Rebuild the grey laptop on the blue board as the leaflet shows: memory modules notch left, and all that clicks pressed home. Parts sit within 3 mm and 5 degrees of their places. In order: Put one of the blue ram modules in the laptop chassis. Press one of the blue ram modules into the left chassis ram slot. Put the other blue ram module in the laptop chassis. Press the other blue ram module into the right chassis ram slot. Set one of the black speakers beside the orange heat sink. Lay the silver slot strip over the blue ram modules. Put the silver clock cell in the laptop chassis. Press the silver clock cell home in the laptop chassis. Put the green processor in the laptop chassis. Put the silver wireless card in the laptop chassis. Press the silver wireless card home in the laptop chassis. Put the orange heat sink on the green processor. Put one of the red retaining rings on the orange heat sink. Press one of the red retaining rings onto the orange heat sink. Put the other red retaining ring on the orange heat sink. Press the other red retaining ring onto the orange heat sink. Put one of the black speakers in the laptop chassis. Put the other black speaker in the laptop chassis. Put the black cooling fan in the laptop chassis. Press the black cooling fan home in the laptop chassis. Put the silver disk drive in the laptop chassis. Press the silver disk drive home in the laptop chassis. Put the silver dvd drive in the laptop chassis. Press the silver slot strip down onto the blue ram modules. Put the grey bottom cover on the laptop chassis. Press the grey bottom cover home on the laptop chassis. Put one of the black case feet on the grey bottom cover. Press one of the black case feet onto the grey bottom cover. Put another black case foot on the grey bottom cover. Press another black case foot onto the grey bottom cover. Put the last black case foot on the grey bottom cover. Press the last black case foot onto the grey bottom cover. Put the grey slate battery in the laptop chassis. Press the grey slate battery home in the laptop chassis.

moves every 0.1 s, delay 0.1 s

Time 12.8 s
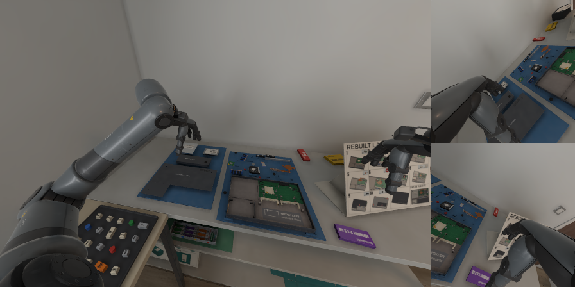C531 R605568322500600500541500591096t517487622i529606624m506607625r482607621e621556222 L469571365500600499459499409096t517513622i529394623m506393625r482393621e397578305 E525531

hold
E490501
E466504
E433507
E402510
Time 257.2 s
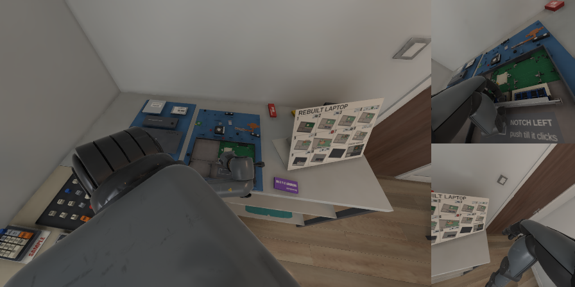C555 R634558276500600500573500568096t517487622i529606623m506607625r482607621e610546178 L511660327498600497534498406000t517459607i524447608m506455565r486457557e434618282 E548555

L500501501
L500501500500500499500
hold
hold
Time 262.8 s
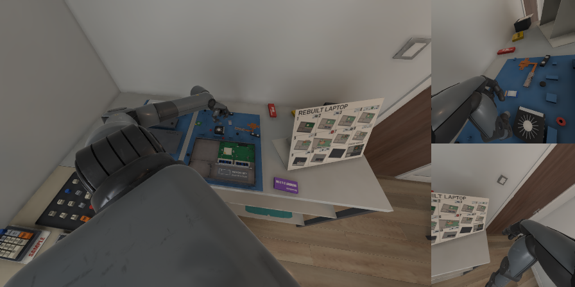C555 R634559276500600500573500568096t517487622i529606623m506607625r482607621e610546177 L501655401507598484423495436014t517475607i526432609m506456575r487460567e422584326 E548555

L500515504
L499509500
hold
hold
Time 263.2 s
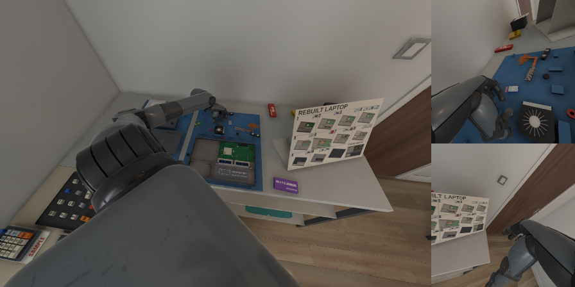C555 R634559276500600500573500568096t517487622i529606623m506607625r482607621e610546178 L501660403507598484421496439014t517475607i526432609m506456575r487460567e428586328 E548555

hold
hold
L500504499
L499507498
L499509498501500499500
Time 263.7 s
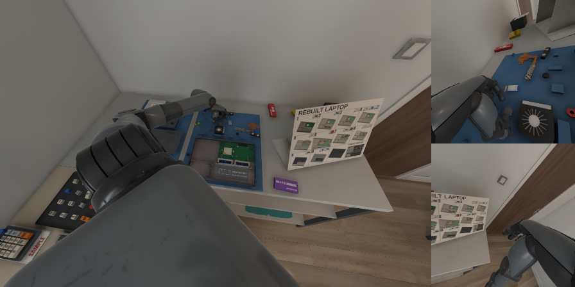C555 R634559276500600500573500568096t517487622i529606623m506607625r482607621e610546178 L501661403507598484421496439014t517475607i526432609m506456575r487460567e428587328 E548555

L500509499
L500508499
L500507500
hold
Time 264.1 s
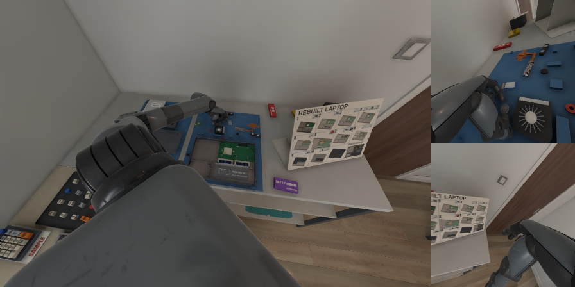C555 R634558276500600500573500568096t517487622i529606623m506607625r482607621e610546178 L501665403508598485421497439014t517475607i526432609m506456575r487460567e429589327 E548555

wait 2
Lt500498501i500502501
Lt500495500i500504500
Li500505500
Lt500496500i500505500
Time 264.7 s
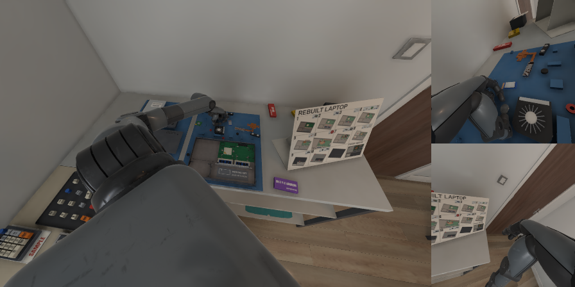C555 R634559276500600500573500568096t517487622i529606623m506607625r482607621e610546178 L501665403508599485421497439013t517474608i526434609m506456575r487460567e429589328 E548555

Li500505500
Li500505500
Lt500497500i500505500
Li500505500
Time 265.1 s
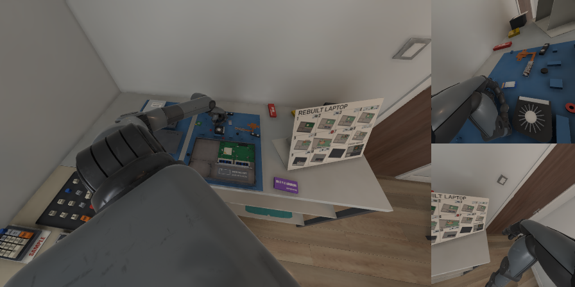C555 R634558276500600500573500568096t517487622i529606623m506607625r482607621e610546178 L501665403508599485421497439007t518471607i525440609m506456575r487460567e429589328 E548555

Lt500499500i500501500
L500503500t500497499i500503498m500500498r500500497
Lm500500497
Lt500495499i500504498r500500497
Lm500500497r500500497
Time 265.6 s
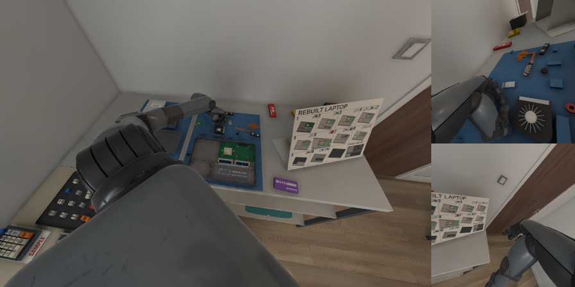C555 R634558276500600500573500568096t517487622i529606623m506607625r482607621e610546178 L501665403508599485421497439006t518471607i525441609m506456572r487460564e429589328 E548555

hold
Lt500496499m500500497r500500497
L500501500
L500494500m500500497r500500497
L500484499500501500500
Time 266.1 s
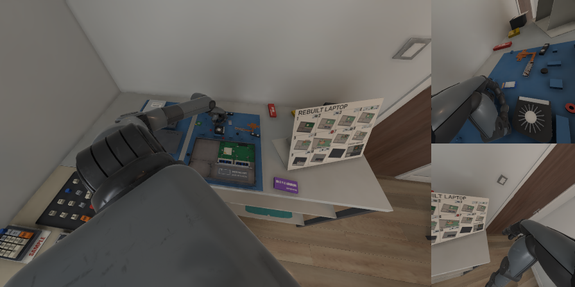C555 R634558276500600500573500568096t517487622i529606623m506607625r482607621e610546178 L501665403508599485421497439006t517471607i525441609m506456569r487460561e429589328 E548555

L501474491500505500500t501497499m500500497r500499499
L502472479500511500500i500503499m500500499
L503482464500519500500m500500501r500499501
L504495452499526500500
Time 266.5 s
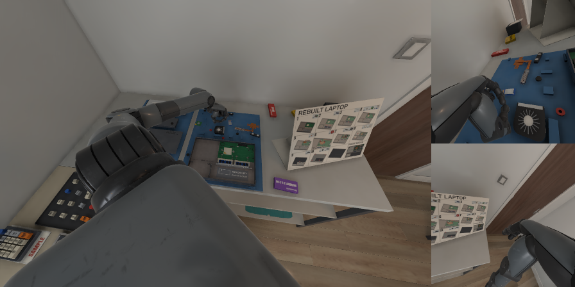C555 R634558276500600500573500568096t517487622i529606623m506607625r482607621e610546178 L501655398506599485416497446006t517471608i525441609m506456566r487459559e424584327 E548555

L505500447499529500500r500500501
L506500447499529500500i500504498
L505500448499528500500t501496498m500500499
L505502452499526500500t501495498i500505498r500499499
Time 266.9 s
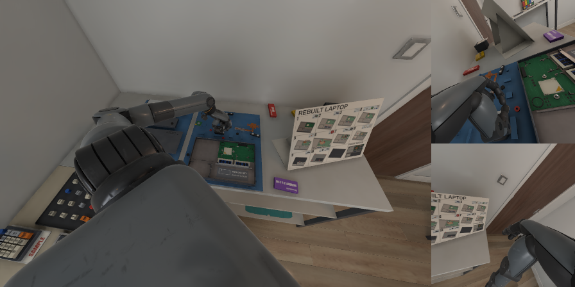C555 R634558276500600500573500568096t517487622i529606623m506607625r482607621e610546178 L503654376499599483401497484006t517471608i525441609m506456568r487459560e418581324 E548555

L503507467499518500500m500499498r500499498
L502511483499510500500
L501508494
Lt501497499i500503498r500500501
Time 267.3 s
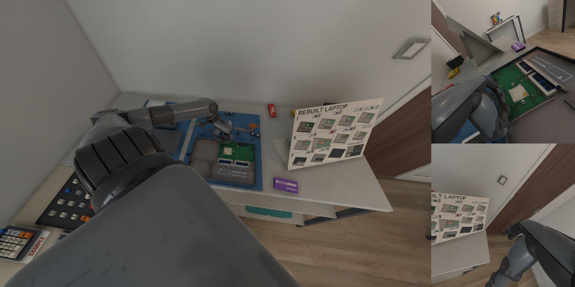C555 R634558276500600500573500568096t517487622i529606623m506607625r482607621e610546178 L504657362495598483401497512006t517471608i525441609m506455566r487458559e417582323 E548555

L500500499500500500500m500501502r500501502
hold
L500500500
hold
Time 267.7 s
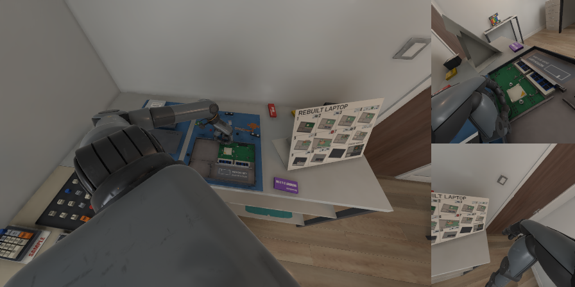C555 R634558276500600500573500568096t517487622i529606623m506607625r482607621e610546178 L505657361495598483401497513006t518471608i525442609m506456567r487459560e418583323 E548555

hold
hold
hold
L500502501
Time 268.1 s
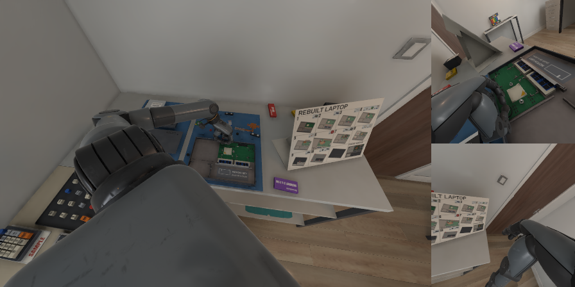C555 R634559276500600500573500568096t517487622i529606623m506607625r482607621e610546178 L505657361495598483401497513006t518471608i525442609m506456568r487459560e418583323 E548555

L501505502
L501506501
L500505501
L500505500501501500500
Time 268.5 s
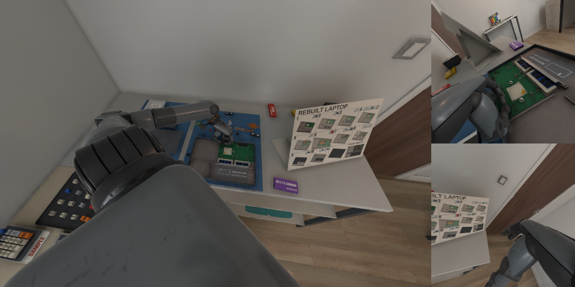C555 R634559276500600500573500568096t517487622i529606623m506607625r482607621e610546178 L505659362495598483401497513006t518471608i525442609m506456568r487459560e419584323 E548555

L500504499
L500502500
Lt500497499i500502499m500500501
L499501501t500499500i500501500m500500501
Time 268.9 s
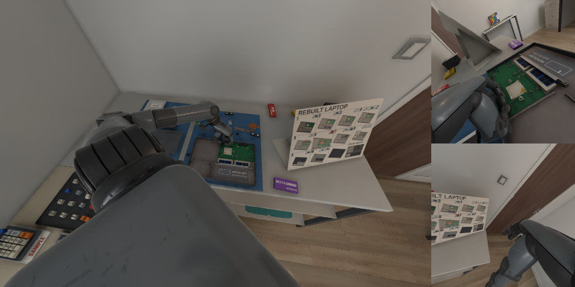C555 R634558276500600500573500568096t517487622i529606623m506607625r482607621e610546178 L505660362494599484401497514006t518471608i525442609m506456568r487459560e419584323 E548555

L498501501t500501500i500499500m500500499
Lt500502500m500500499
Lt500503500i500498500
Lt500504500i500497500
